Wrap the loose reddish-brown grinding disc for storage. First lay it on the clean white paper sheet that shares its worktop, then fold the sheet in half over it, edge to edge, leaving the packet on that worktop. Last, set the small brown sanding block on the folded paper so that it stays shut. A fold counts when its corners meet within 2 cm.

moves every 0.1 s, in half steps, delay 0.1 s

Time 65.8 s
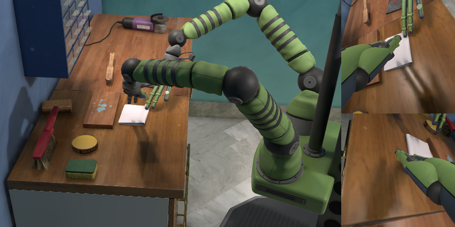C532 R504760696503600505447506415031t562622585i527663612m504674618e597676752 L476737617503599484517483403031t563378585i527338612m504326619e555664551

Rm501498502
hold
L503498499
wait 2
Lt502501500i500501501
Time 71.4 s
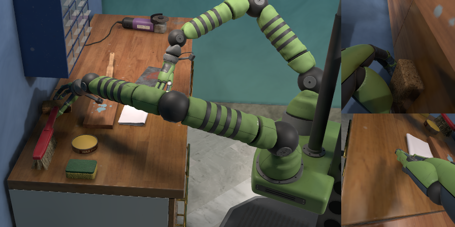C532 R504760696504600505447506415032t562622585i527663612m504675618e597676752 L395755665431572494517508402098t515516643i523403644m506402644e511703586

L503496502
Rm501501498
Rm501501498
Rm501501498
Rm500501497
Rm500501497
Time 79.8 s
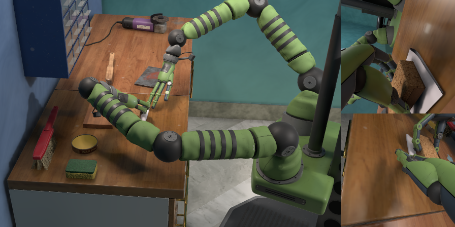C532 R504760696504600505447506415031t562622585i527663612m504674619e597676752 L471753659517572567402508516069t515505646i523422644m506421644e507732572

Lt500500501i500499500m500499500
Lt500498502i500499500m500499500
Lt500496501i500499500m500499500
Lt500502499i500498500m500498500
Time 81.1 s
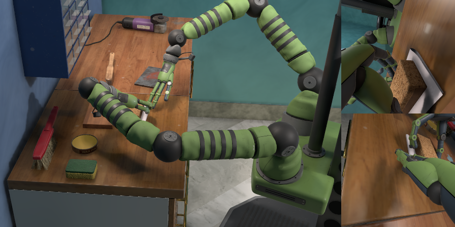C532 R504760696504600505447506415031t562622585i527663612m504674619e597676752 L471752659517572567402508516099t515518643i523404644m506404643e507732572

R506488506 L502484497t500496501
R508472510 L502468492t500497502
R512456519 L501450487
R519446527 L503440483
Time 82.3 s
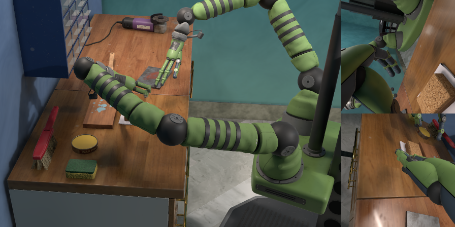C532 R513740711504600505447506415031t562622585i527663612m504674619e613668757 L470727650517572567402508516095t515515645i523404644m506404643e512710571

Re502502501
hold
hold
hold
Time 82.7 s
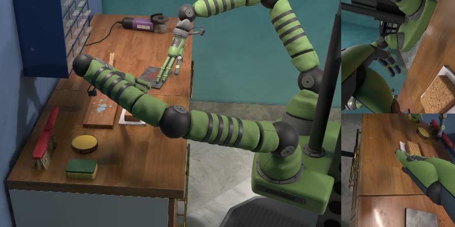C532 R514738713504600506447507415031t562622585i527663612m504674619e613668757 L470725650517572567402508516095t515515645i523404644m506404643e512708572

hold
hold
L503500499
hold
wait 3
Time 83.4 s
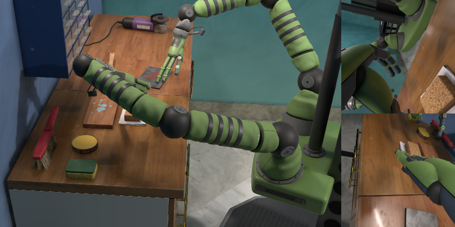C532 R514739713504600506447507415031t562622585i527663612m504674619e613668757 L470725649517572567402508516095t515515645i523404644m506404643e512708572

hold
hold
hold
hold
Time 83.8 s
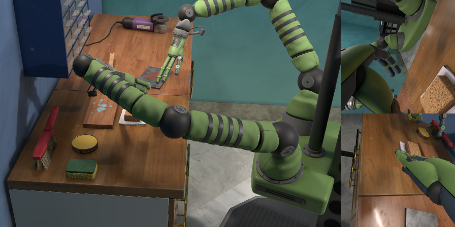C532 R514739713504600506447507415031t562622585i527663612m504674619e613668757 L470725649517572567402508516095t515515645i523404644m506404643e512708572

hold
hold
hold
hold
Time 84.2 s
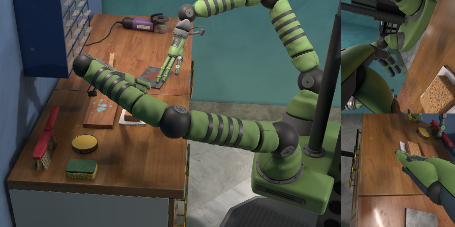C532 R514739713504600506447507415031t562622585i527663612m504674619e613668757 L470725649517572567402508516095t515515645i523404644m506404643e512708572

done
